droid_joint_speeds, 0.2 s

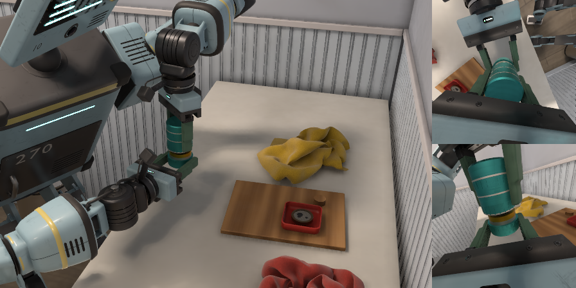R joints 106 22 -87 107 -22 19 -85, 404 155 135, -22 98 0, 98 22 1, 55. L joints -10 141 68 120 -55 81 146, 404 153 187, 0 -1 -100, -96 27 0, 56. Torso joints 298. Base. Camera 1110 -457 719, -60 62 -50, 71 70 1

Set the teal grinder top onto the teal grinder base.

[0.00, 0.00, 0.00, 0.01, 0.00, 0.00, 0.00, 0.60, -0.03, -0.01, -0.05, 0.04, -0.06, -0.06, 0.00, 0.60, 0.000, 0.000, 0.000, 0.00]
